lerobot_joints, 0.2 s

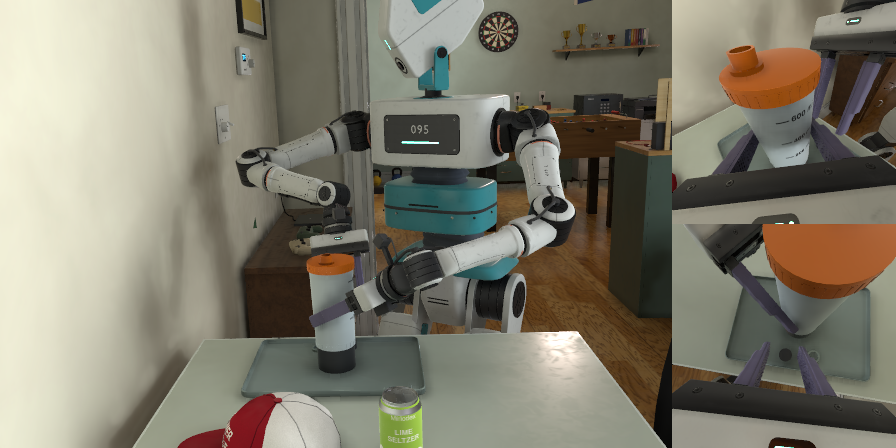R joints 74 36 -95 116 -126 63 57, 445 -36 102, 32 31 -90, 52 -85 -11, 51. L joints 58 25 -69 64 -59 60 -81, 532 -21 121, -7 -86 -50, -100 8 0, 85. Torso joints 375. Base. Camera 1534 699 603, -80 -55 -23, -56 83 -5
{"right_j1.pos": 74.2, "right_j2.pos": 36.1, "right_j3.pos": -95.0, "right_j4.pos": 116.3, "right_j5.pos": -125.8, "right_j6.pos": 62.7, "right_j7.pos": 56.9, "right_grip.pos": 40, "left_j1.pos": 57.6, "left_j2.pos": 25.4, "left_j3.pos": -69.1, "left_j4.pos": 63.8, "left_j5.pos": -58.6, "left_j6.pos": 59.7, "left_j7.pos": -81.2, "left_grip.pos": 66, "t1.pos": 374.6, "forward.pos": 0.0, "left.pos": 0.0, "turn_left.pos": 0.0}

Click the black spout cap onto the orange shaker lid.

{"right_j1.pos": 71.8, "right_j2.pos": 36.7, "right_j3.pos": -98.9, "right_j4.pos": 115.4, "right_j5.pos": -133.0, "right_j6.pos": 57.1, "right_j7.pos": 49.0, "right_grip.pos": 40, "left_j1.pos": 57.7, "left_j2.pos": 25.5, "left_j3.pos": -69.1, "left_j4.pos": 64.0, "left_j5.pos": -58.6, "left_j6.pos": 59.7, "left_j7.pos": -81.0, "left_grip.pos": 56, "t1.pos": 374.0, "forward.pos": 0.0, "left.pos": 0.0, "turn_left.pos": 0.0}
